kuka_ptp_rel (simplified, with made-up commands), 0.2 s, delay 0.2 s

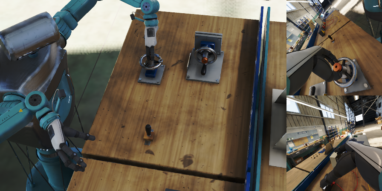R joints 22 113 24 133 60 -90 143, 452 -425 440, 87 -2 -49, 8 -98 18, 96, tips 15 -12 123, 21 106 124, 4 106 125. L joints 125 72 -118 98 128 -65 -58, 465 333 136, -1 1 -100, -28 96 1, 34, tips 15 -22 124, 24 -71 125, 7 -71 125. Torso joints 270. Base. Camera 852 -1076 1507, -20 63 -75, 97 22 -7

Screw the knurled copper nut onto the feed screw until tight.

L: PTP_REL {A1 1.39, A2 2.63, A3 -0.12, A4 8.32, A5 -19.18, A6 1.03, A7 31.90}
L: GRIP(34.1)
